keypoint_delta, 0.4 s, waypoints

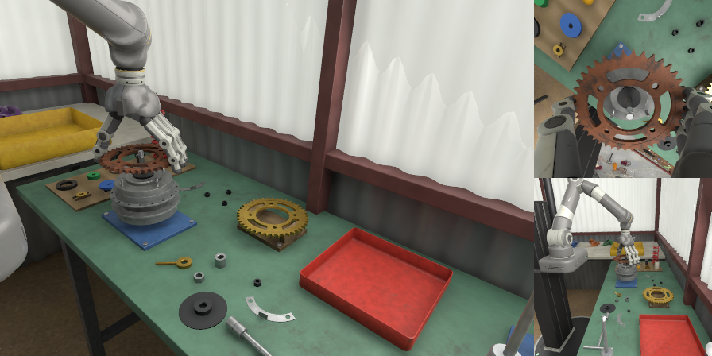R -289 329 756, -4 100 0, 100 4 -4, 152, tips 0 -88 177, 30 101 171, 0 104 169, -30 101 171. Base. Camera 1243, 2 44 90, 100 -5 0

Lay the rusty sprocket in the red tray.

R523436491499500500499500501t500542507i500477509m500480508r500476509 B500500500
